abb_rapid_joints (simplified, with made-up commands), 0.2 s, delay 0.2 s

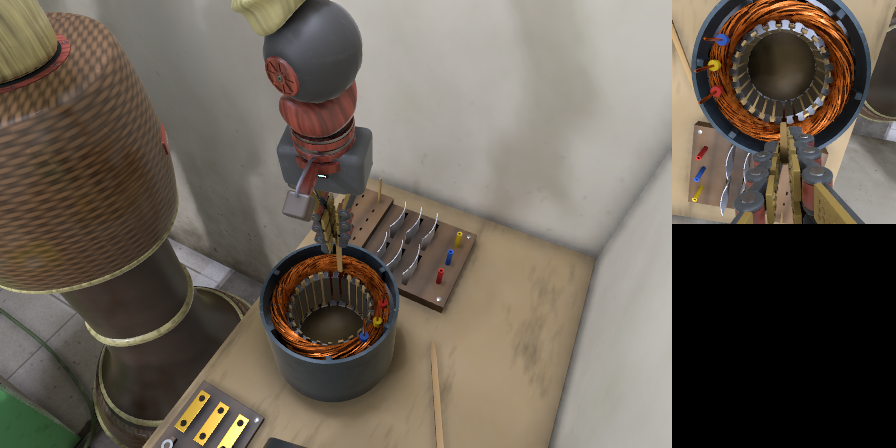R joints 45 18 44 90 13 30 -114, 429 -340 219, 6 9 -99, -84 54 0, 6. Torso joints 391. Camera 335 -710 684, 16 63 -76, 95 -29 -4
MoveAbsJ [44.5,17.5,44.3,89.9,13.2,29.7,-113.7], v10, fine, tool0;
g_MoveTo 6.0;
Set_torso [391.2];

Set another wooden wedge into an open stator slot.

MoveAbsJ [44.4,18.3,44.9,89.6,13.4,28.3,-113.8], v20, fine, tool0;
g_MoveTo 0.0;
